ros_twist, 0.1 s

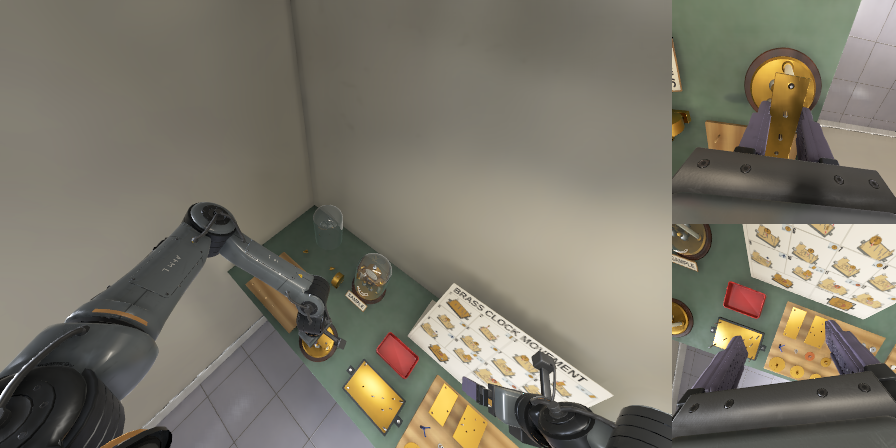R 404 -248 347, 24 9 -97, 35 -94 0, 94. L 312 171 130, 0 -1 -100, -98 17 0, 33. Base. Camera 221 40 967, 49 32 -81, 55 -84 0

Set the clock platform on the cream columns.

right_twist: {linear: {x: 0.000, y: 0.000, z: 0.000}, angular: {x: 0.00, y: 0.00, z: 0.00}}
right_gripper: {position: 0.094}
left_twist: {linear: {x: 0.000, y: 0.000, z: -0.030}, angular: {x: 0.00, y: 0.00, z: 0.00}}
left_gripper: {position: 0.000}
cmd_vel: {linear: {x: 0.000, y: 0.000}, angular: {z: 0.00}}
